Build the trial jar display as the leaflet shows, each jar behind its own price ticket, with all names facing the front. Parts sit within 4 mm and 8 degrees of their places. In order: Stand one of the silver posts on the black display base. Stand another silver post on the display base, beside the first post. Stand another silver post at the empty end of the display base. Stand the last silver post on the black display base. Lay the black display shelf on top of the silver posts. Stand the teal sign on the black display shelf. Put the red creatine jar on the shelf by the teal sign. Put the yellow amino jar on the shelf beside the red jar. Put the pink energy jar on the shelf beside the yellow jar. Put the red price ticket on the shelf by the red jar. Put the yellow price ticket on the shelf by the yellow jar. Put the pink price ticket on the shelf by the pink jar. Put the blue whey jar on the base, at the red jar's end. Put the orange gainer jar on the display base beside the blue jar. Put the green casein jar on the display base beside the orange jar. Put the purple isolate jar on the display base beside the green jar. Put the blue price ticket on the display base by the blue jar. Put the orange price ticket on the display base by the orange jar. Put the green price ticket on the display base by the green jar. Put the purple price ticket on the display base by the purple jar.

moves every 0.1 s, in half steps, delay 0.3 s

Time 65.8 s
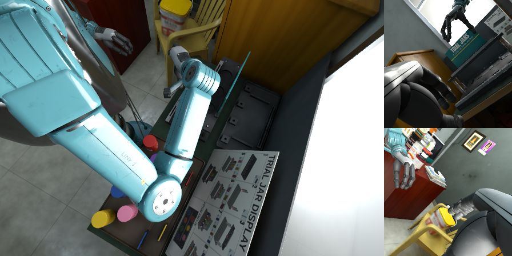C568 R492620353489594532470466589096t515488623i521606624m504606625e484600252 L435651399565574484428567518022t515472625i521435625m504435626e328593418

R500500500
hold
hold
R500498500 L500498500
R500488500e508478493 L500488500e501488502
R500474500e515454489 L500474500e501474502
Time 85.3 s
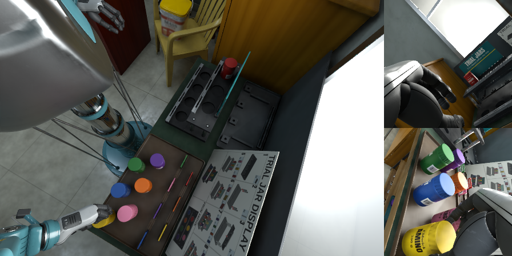C568 R433659231514597479584500554036t515512624i515581625m506543574e444552223 L435622399565574484428567517022t515472625i521435625m504435626e328563418

Rt500512500i500488500
Rt501500500i500499500
Rt501504499i501496499m500500498
Rt500508498i501491498m500500497
Rt500511498i501490498m500500497
Rt500513498i501488498m500500497
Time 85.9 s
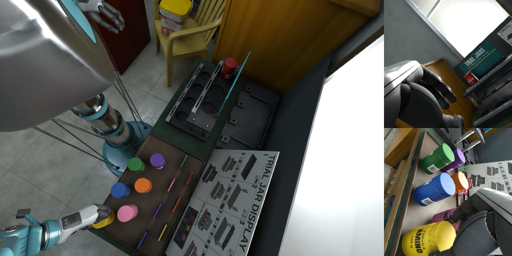C568 R433659231514597478584500554030t515515625i515577626m506544574e444552223 L435622399565574484428567517022t515472625i521435625m504435626e328563418

Rm500500497
Rm500500497
Rm500500497
R500490500
R500472500m500500497
R503448503
R507424510m500500497e553462482
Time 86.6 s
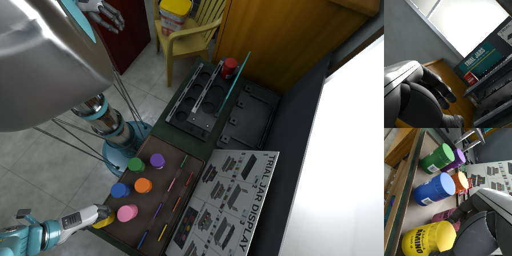C568 R433659231514597478584500554028t515516624i515576625m506544568e444552223 L435622399565574484428567517022t515472625i521435625m504435626e328563418

R516412524500502500500e569466487
R525414542499504498500e574470494
R538430562m500501498e563478502
R547454578500502500500e550486506
R552474589500502500500e536496508
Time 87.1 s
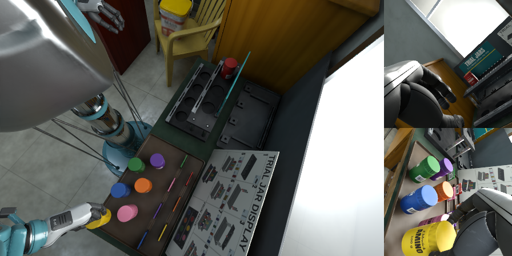C568 R434644234513597478585500553028t515516624i515576625m506544564e455544220 L435622399565574484428567517022t515472625i521435625m504435626e328563418

R555486592502502499500
R559490591502502499500
R561492590500502500500
R564492587500502500500
R567492584502502499500
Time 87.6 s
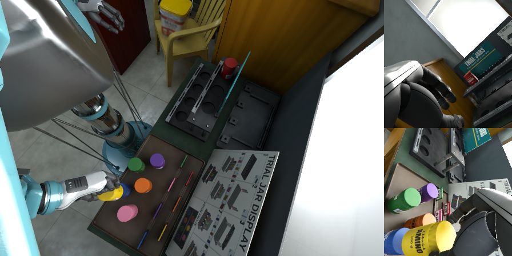C568 R447632255513597477586501551029t515516624i515576625m506545562e467541221 L435622399565574484428567517022t515472625i521435625m504435626e328563418

R571492583502502499500
R572492580
R572490579502502499500
R574486578
R574484578500502500500
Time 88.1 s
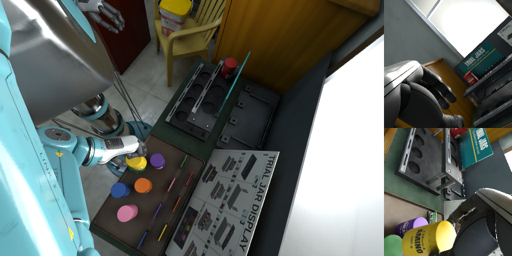C568 R464630278512597477587501549029t515516624i515576625m506545562e472546224 L435622399565574484428567517022t515472625i521435625m504435626e328563418

R574480578500504500500
R575478575
R575476575501502498500
R575476574
R575474574500502500500e531538555
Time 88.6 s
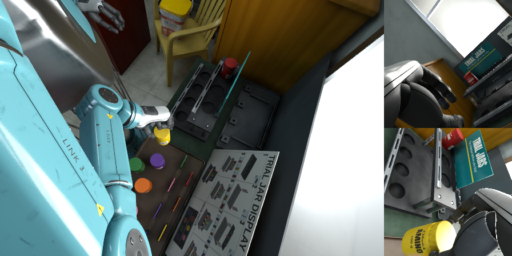C568 R484627299511597477588501547029t515516624i515576625m506545562e477555232 L435622399565574484428567517022t515472625i521435625m504435626e328563418

R575472574e536534562
R575472575500502500500e533532567
R575474574502504499500e530528570
R575478574502504499500e531524574
R575484575e530520579
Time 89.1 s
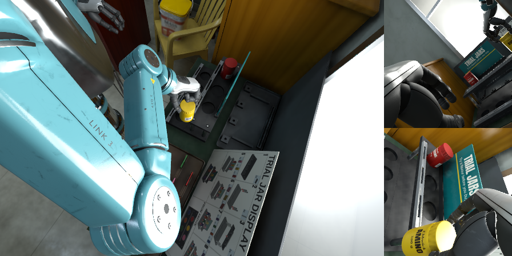C568 R504620319511597477589501546029t515516624i515576625m506545562e484565246 L435622399565574484428567517022t515472625i521435625m504435626e328563418

R576492577499502498500e529516581
R569506569501504498500
R557524556
R536536537
R518536518
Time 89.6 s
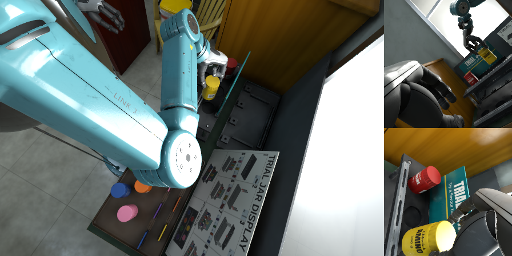C568 R525616339510597476590501543029t515516624i515576625m506545562e492572267 L435622399565574484428567517022t515472625i521435625m504435626e328563418

R505528503
hold
R499504498500500500500
R500500500
hold
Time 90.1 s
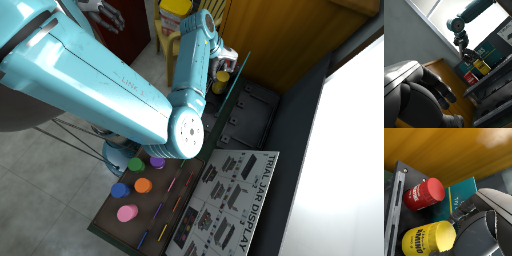C568 R533623348511597477591500542029t515516624i515576625m506545562e493574277 L435622399565574484428567517022t515472625i521435625m504435626e328563418

R500504500500502500500
R500510500
R501516502500502500500
R501518502
R500514500
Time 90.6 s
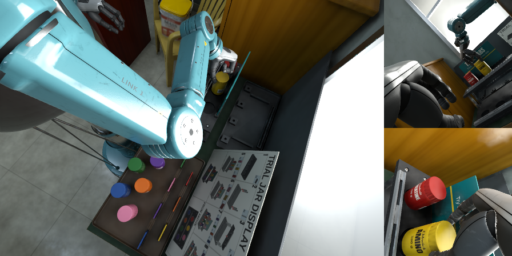C568 R533624348511597476591500541029t515516624i515576625m506545562e492574277 L435622399565574484428567517022t515472625i521435625m504435626e328563418

hold
hold
hold
R500502500t501506499i501494499
Rt500501500i500500501
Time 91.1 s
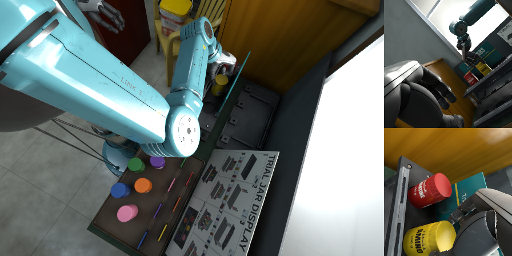C568 R534627348510597476591500540029t515516624i515576625m506545562e491575277 L435622399565574484428567517022t515472625i521435625m504435626e328563418

Rt500499500i500501500
Rt500498500i500502500
Rt500498500i500502499
Rt500497500i500503500
Rt500497500i500503500
Ri500503500m500499504
Ri500502500m500499506
Rm500501507
R500490500t500496500i500504500m500500506
R500472500m500500506
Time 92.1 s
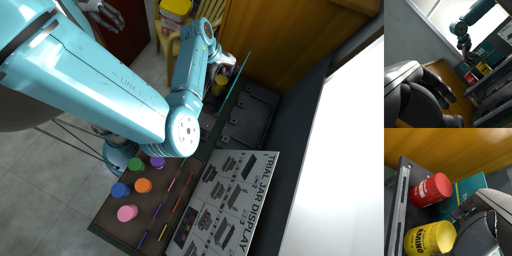C568 R534628348510597476591500540036t515512624i515581625m506544564e491575277 L435622399565574484428567517022t515472625i521435625m504435626e328563418

R496458493
R485452479
R471466459500498500500m500500501e504484451
R456488438500496500500
R445508423500496500500
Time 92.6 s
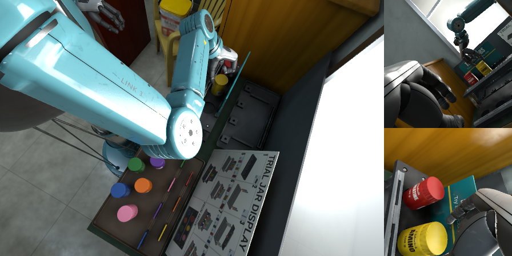C568 R533621347510597477591500540041t515508624i515585625m506544573e492574276 L435622399565574484428567517022t515472625i521435625m504435626e328563418

R442520417500496500500
R440526418
R439528416499498502500
R439528416499496502500
R439528416e481450431
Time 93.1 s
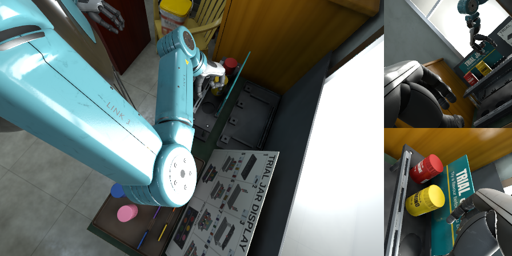C568 R520621329512597477590499544042t515507624i515585625m506544574e489570258 L435622399565574484428567517022t515472625i521435625m504435626e328563418

R439528416500498500500e485448438
R439528416500496500500e485446444
R439528416e485448452
R439528416498498501500
R439530416498498501500
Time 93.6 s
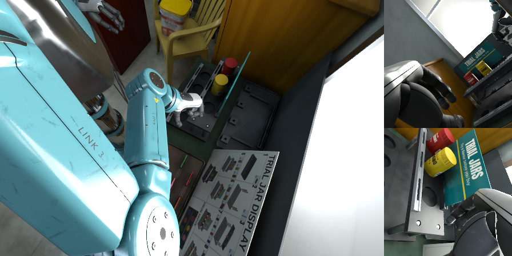C568 R503628306512597478589500546042t515507624i515585625m506544574e483558238 L435622399565574484428567517022t515472625i521435625m504435626e328563418

R439528416500496500500
R439528416500496500500
R439528416
R439528416500498500500
R439528416500496500500
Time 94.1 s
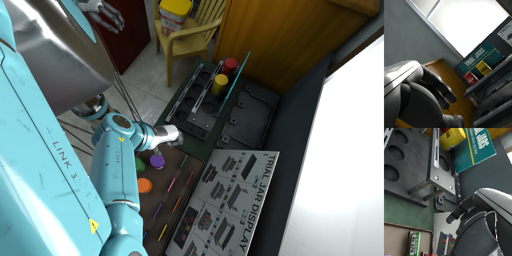C568 R487636283513597478587500549042t515507624i515585625m506544574e479545227 L435622399565574484428567517022t515472625i521435625m504435626e328563418

R438528414
R439528416498498501500
R439528416498496501500
R439528416e471508494
R443526421500498500500
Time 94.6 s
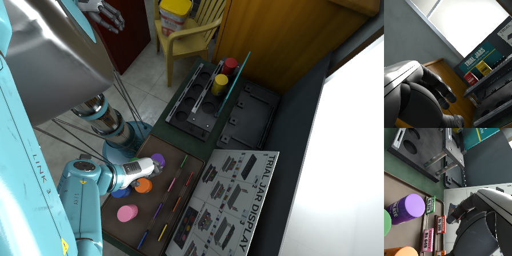C568 R470643261513597478586500551042t515507624i515585625m506544574e473541223 L435622399565574484428567517022t515472625i521435625m504435626e328563418

R452522431500498500500
R460518443
R469514459498498501500
R480508475
R493502490500500500500
